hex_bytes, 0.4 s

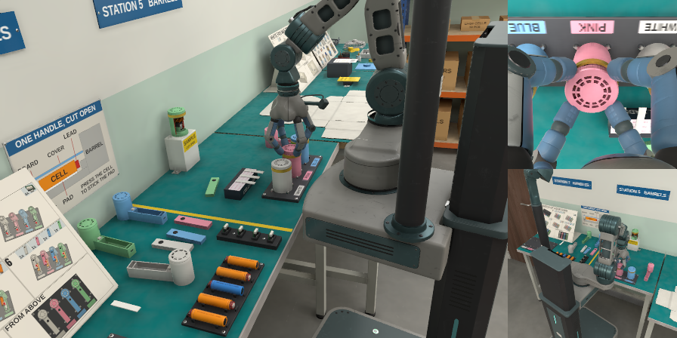R 68 495 1105, 1 100 0, -92 1 -40, 48, tips 0 -34 156, 33 0 156, 0 33 156, -34 0 156. Base. Camera 592, -4 45 89, 100 8 0

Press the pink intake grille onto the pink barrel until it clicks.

7FC80B8AC800800800CBB800800800800800800800800800800800800800800800
